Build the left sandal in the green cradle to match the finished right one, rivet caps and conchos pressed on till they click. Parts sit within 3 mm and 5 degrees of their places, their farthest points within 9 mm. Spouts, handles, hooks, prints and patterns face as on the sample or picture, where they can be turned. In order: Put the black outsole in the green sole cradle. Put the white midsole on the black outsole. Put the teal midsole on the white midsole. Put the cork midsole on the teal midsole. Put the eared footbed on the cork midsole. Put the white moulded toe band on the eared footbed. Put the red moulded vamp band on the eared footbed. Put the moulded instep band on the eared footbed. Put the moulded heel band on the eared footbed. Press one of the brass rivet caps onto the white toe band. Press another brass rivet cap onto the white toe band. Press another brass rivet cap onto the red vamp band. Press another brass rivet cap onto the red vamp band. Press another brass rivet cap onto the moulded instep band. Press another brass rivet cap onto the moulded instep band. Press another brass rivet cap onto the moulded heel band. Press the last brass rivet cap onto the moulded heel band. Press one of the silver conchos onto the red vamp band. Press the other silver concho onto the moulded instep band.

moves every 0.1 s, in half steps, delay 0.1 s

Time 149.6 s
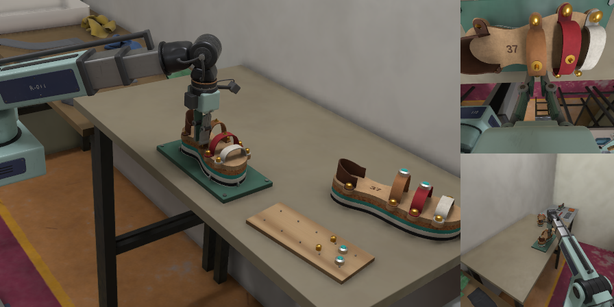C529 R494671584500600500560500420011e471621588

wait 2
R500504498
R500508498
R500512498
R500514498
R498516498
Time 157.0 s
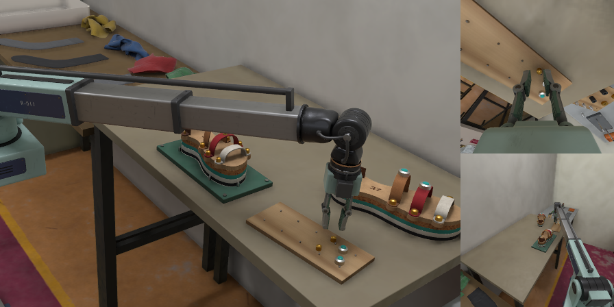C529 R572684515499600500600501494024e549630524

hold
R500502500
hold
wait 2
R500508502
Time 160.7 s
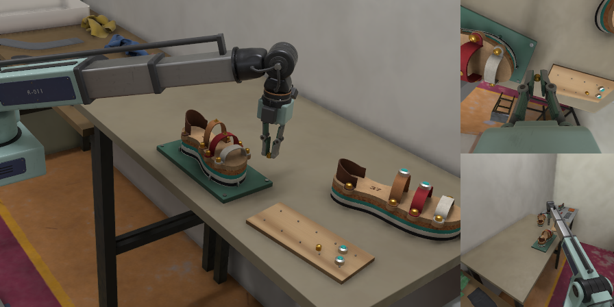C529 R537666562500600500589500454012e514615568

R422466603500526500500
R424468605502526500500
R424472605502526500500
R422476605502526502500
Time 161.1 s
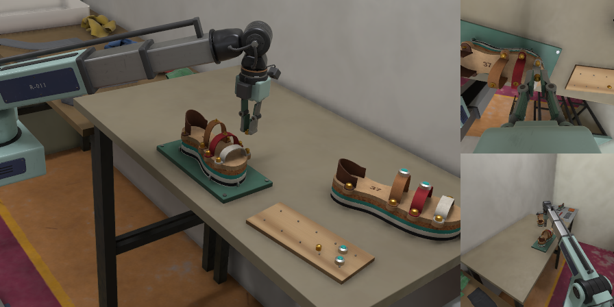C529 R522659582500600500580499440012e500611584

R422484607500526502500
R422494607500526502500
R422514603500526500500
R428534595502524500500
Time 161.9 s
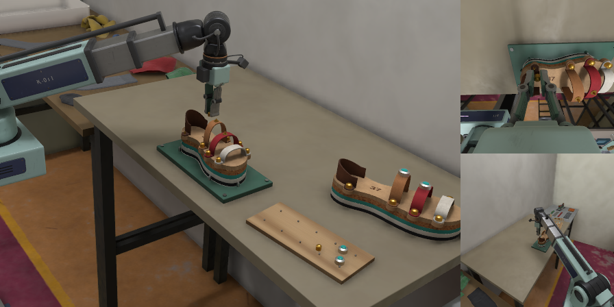C529 R500664613500600500561500421012e476616612

R498526502
R500512500
hold
hold
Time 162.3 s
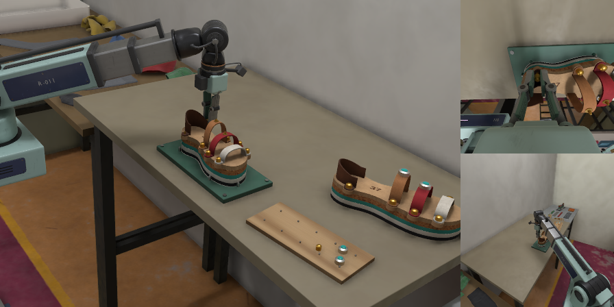C529 R499671614500600500560500420012e475621613

R500504500
R500508500498500500500
R498512498
R498514500
R498514500
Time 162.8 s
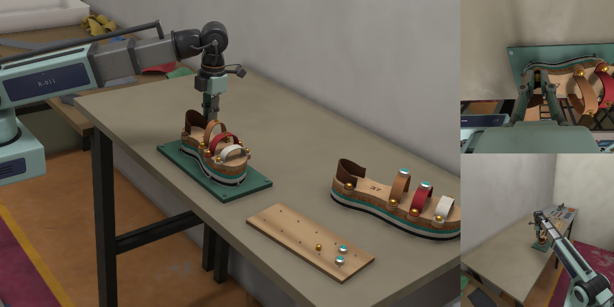C529 R499672614500600500560500420012e475622613

R500514500
R500510500
hold
hold
R500502500
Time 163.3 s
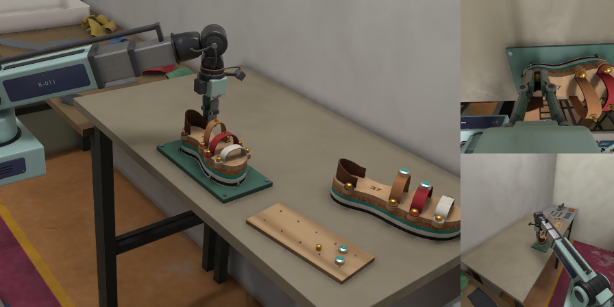C529 R499674614500600499560500420012e475624613

R500500500
hold
R500500500500500500510
R500500500500500500509
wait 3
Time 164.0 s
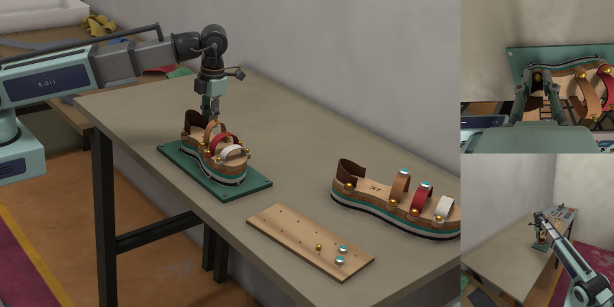C529 R499674614500600499560500420021e475624613

R500492500
R500484500
R500480500
R500482500
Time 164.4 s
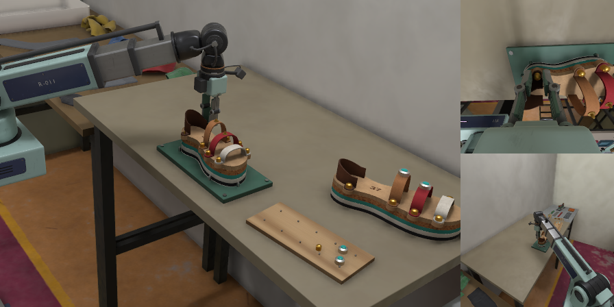C529 R499672614500600499560500420021e475623613

R500488500
hold
hold
R500500500500500500479
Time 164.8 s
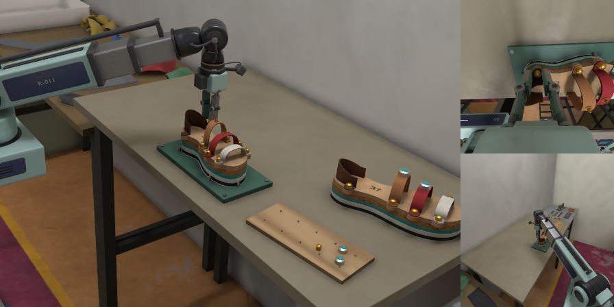C529 R499670614500600499560500420021e475621613

hold
hold
hold
hold
hold
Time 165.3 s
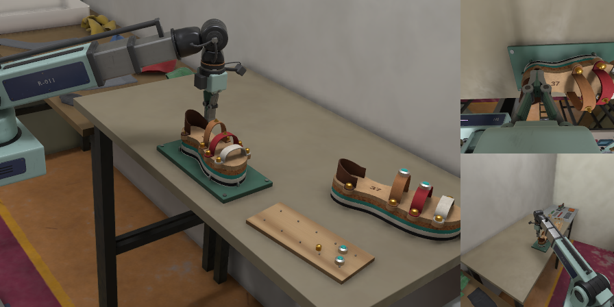C529 R499670614500600499560500420000e475621613

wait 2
R500504500
R500510500
R500516500
R500520500
R500522500
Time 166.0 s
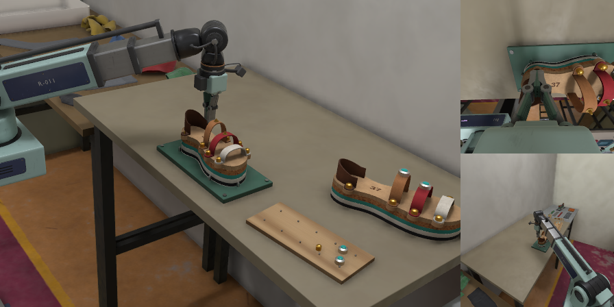C529 R499671614500600499560500420000e475622613

R500528498
R500532498
R500536498
R502536500
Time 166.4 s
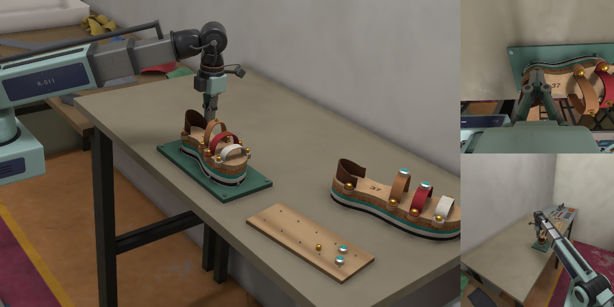C529 R499672614500600499560499420000e475622613

hold
hold
hold
R500522498
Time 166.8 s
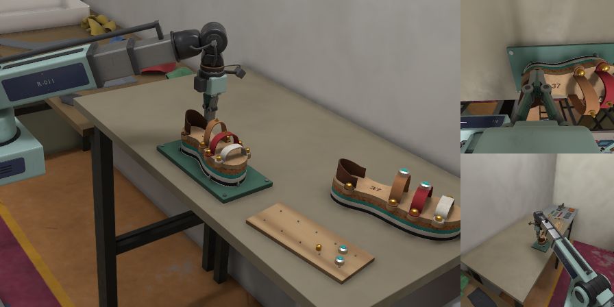C529 R499672614500600499560499420000e475623613

R500506498
R500482498
R502456498
R504428494500498500500
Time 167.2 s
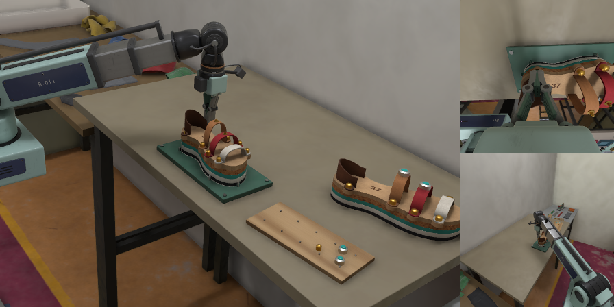C529 R499672614500600499560500420000e475622613

R510416482500496500500
R529426451500490500500
R547442419500482500524
R562464393500476500500
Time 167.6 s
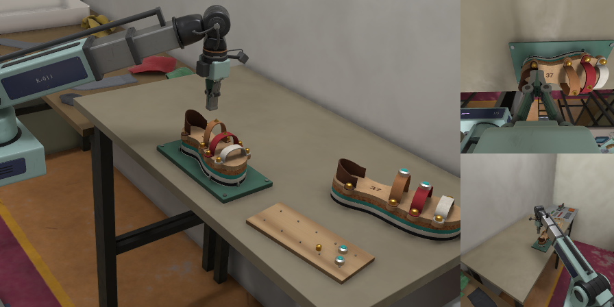C529 R500661612500600499561499421000e477611611

R568486383500472502500
R570502379500472502500
R570512379500472500500
R570518379500474498500
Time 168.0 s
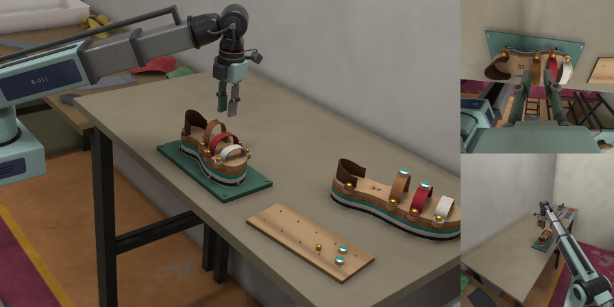C529 R512655592499600500573500432024e488607594

R570522379500474498500
R570524379500474500500
R570526379498472500500
R570528381498472500500
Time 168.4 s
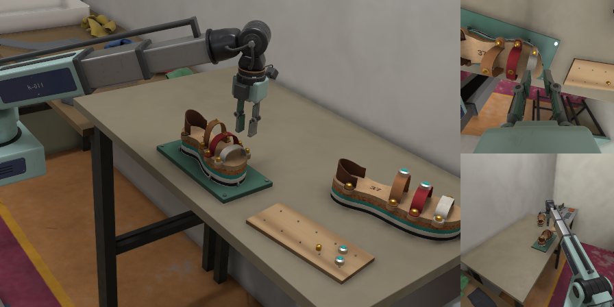C529 R522658574500600500582501443024e500609576

R570530381498472500500
R570532381500474500500
R568534381500474498500
R568534381500474498500
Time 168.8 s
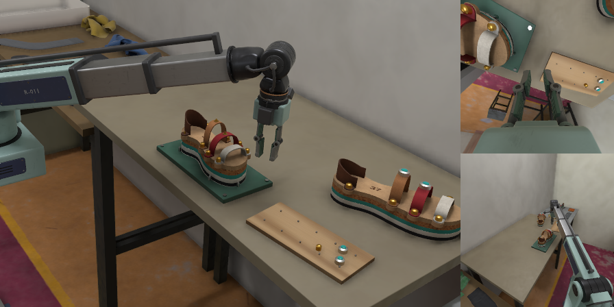C529 R536663551499600500591501459024e513613558

R568536383500474498500
R568538383498474500500
R568540383498474500500
R566544383498474500500
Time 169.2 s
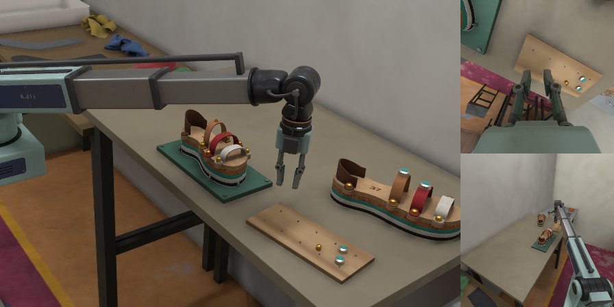C529 R546668533500600501596500472024e524618539

R564546387500474500500
R558550399500476500500
R551552415500480500500
R533546443
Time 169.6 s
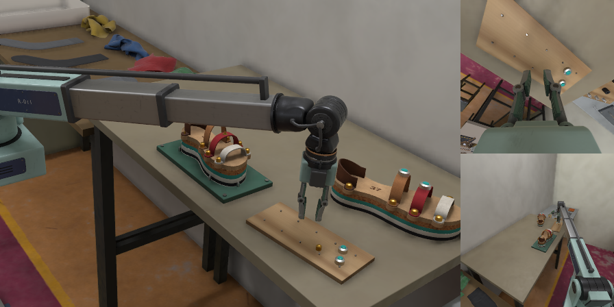C529 R558677511499600500599501489024e536624521

R519538466500494498500
R508522486
R502510496
hold
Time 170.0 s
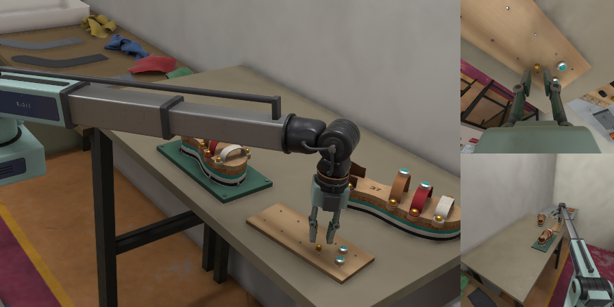C529 R563684503500600501600500494024e541630514

hold
hold
R500508502498498500500
R500516502
R500526502
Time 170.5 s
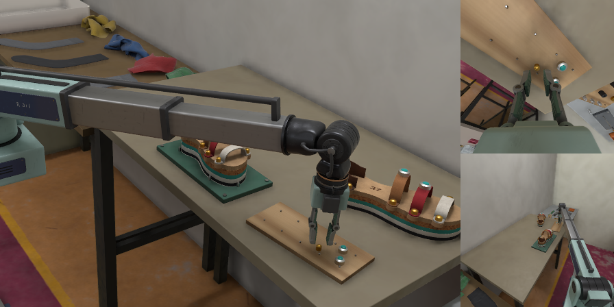C529 R563684503500600500600500494024e540631514

R500528500
R498526500
R498518500
hold
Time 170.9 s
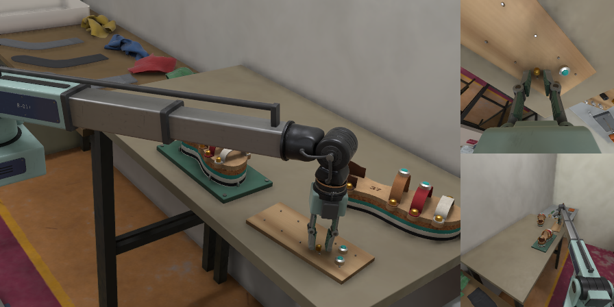C529 R563689503500600500600500495024e540635514

R500504500
R500502500500500500476
hold
hold
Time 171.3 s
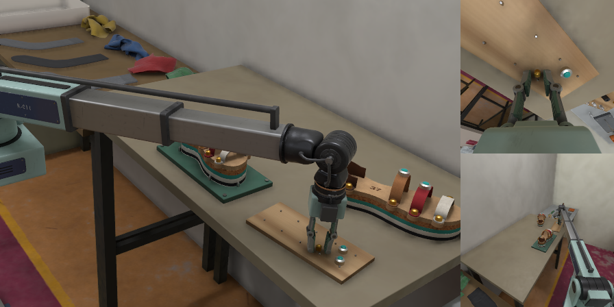C529 R563690503500600500600500495024e540636514

hold
hold
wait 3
R496488504500502500500
R490478512500504500500
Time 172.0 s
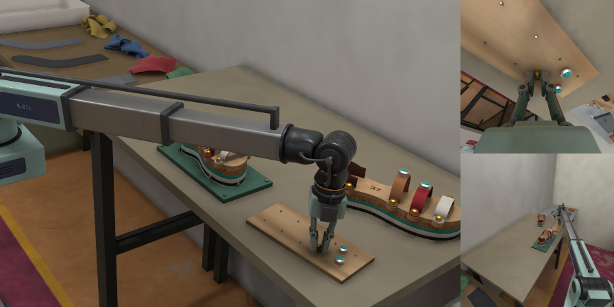C529 R563690503500600500600500495011e540636514

R471464537500510500500
R451456561500514500500
R431452581500520500500
R424452591500524500500
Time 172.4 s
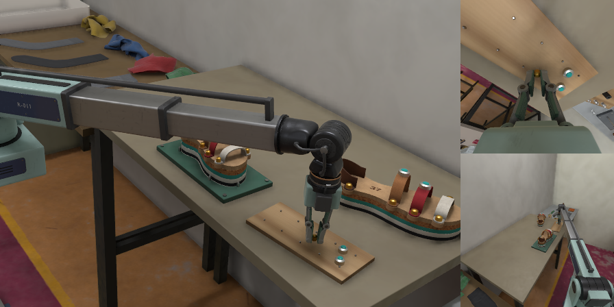C529 R560686506500600500600500492011e536632519

R420452597500526500500
R418454599500526502500
R418456599500526502500
R418456599500526500500
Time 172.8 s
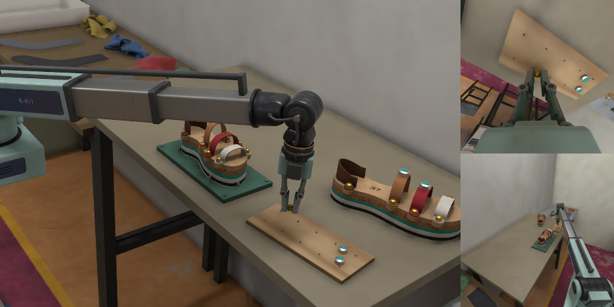C529 R545677524500600499597500476011e522625534

R418458599502524500500
R416458599502524500500
R416460601502526500500
R418460601500526500500
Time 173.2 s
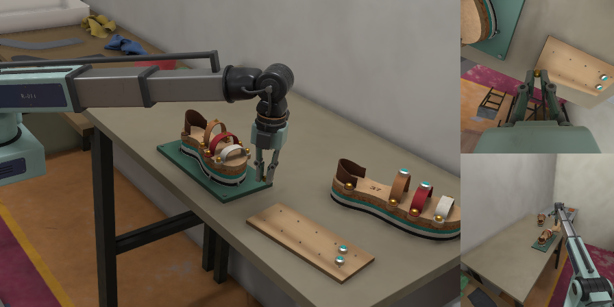C529 R531670541500600499593500462011e508619550

R418462601500526502500
R416464601500526502500
R416466601502526502500
R416468601502526500500
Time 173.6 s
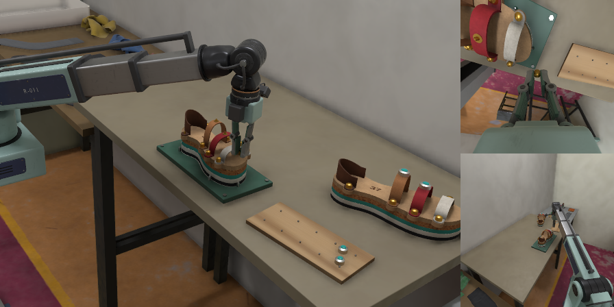C529 R519664557500600499587500450011e494613566

R416472603502526500500
R414476604500526500500
R414484604500526500500
R414494604500526500500
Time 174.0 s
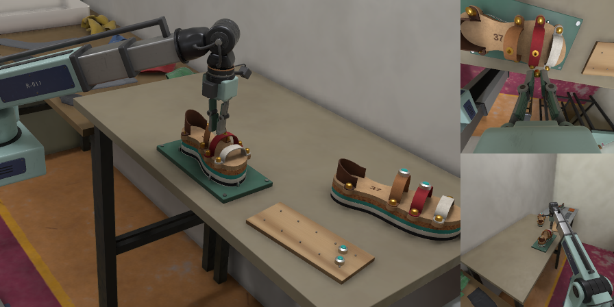C529 R502658577500600499576500435011e479610581

R416512601502526500500
R420532595502526502500
R437554575502520502500
R457570551502514500500
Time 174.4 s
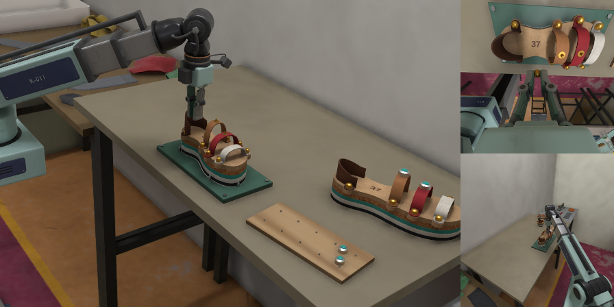C529 R488659594500600499565499424011e464611596

R476566526
R490550512
R496526504
hold
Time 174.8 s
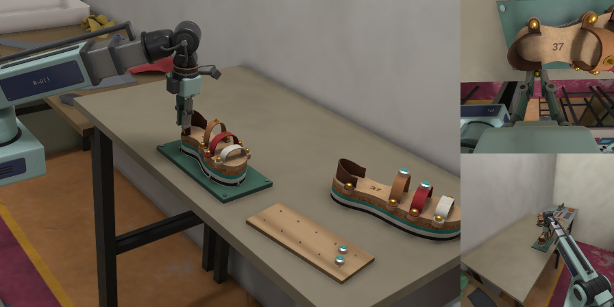C529 R482669601500600500561500420011e458621602

R500502500
hold
hold
R502504500
R500508500498502502500
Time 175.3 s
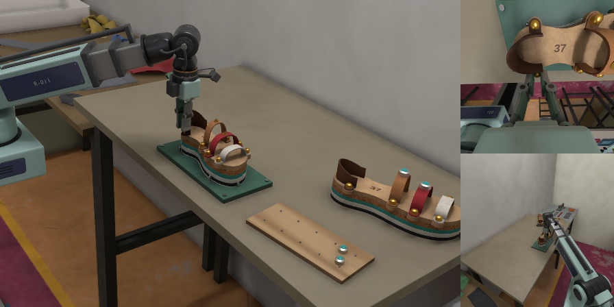C529 R482671601500600500561500420011e458622602

R500512502
R500514502
R500514500500500500500
R500514498
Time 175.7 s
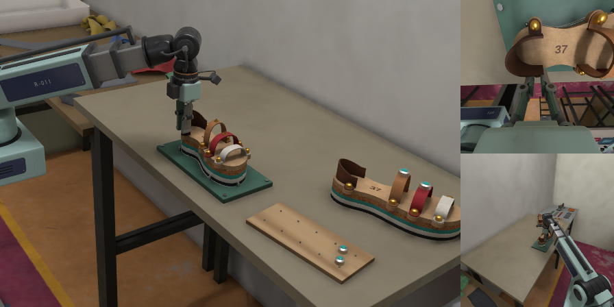C529 R482673601499600499560500420011e458623602

hold
R500506500
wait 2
R500502500
R500500500
hold
R500500500500500500510
R500500500500500500509
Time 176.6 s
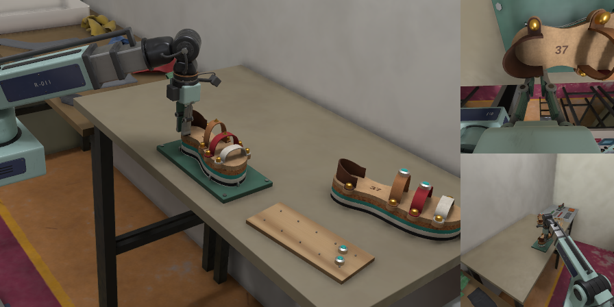C529 R482674601499600500560500420011e458624602

hold
hold
hold
R500492500
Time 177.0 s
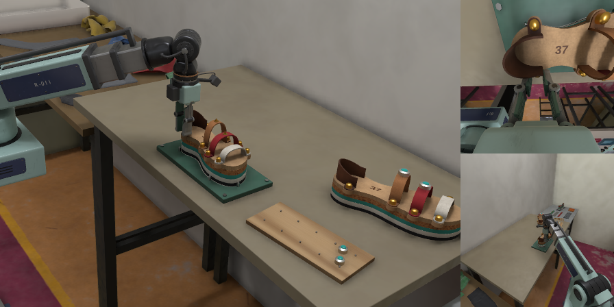C529 R482674601499600500560500420021e458624602

R500486500
R500480500
R500482500
R500486500
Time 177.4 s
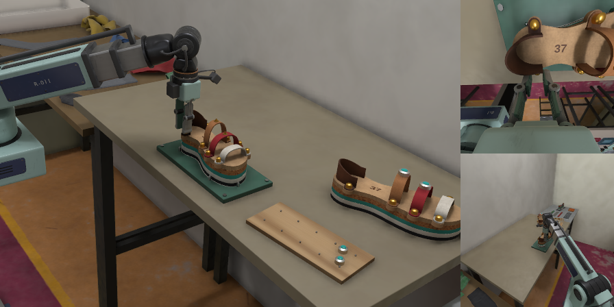C529 R482672601499600500560500420021e458623602

hold
hold
hold
R500500500500500500479
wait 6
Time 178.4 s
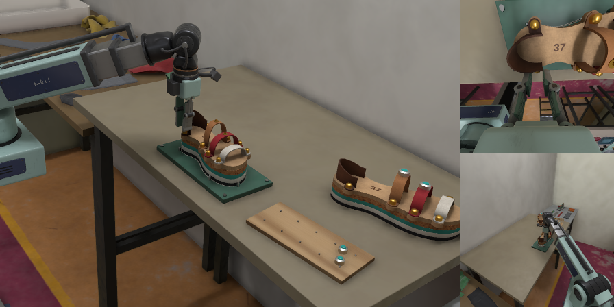C529 R482670601499600500560500420021e458621602

hold
hold
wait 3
R500506500
R500512500
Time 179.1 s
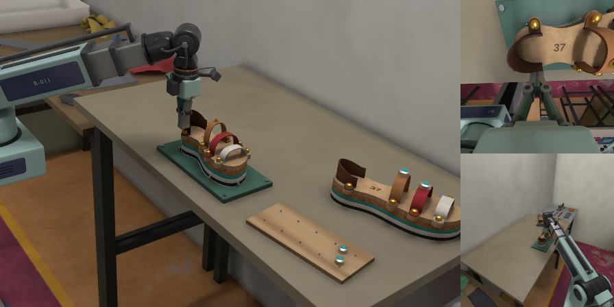C529 R482670601499600500560500420000e458621602

R500518500
R500520500
R500522500
R502530502
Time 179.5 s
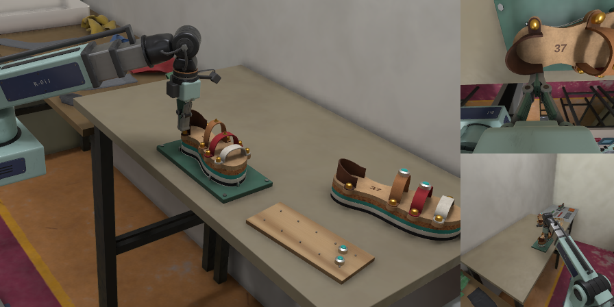C529 R482672601500600500560500420000e458623602

R502534502
R502538502
R502538500
hold
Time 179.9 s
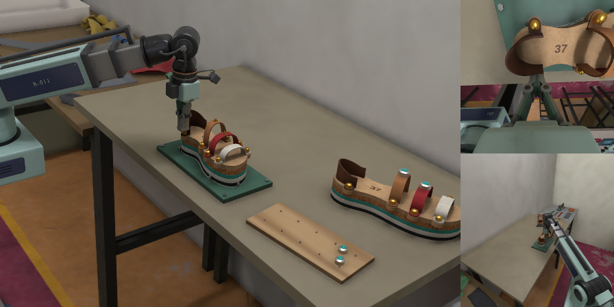C529 R482672601500600500560500420000e458623602

hold
R504524502
R504508502
R504486502
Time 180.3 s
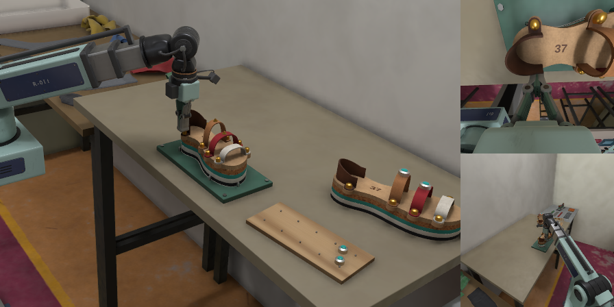C529 R481672601501600500560500420000e458623602

R502462500
R504436496500498500500
R508420488500496500500
R533426465500488500500
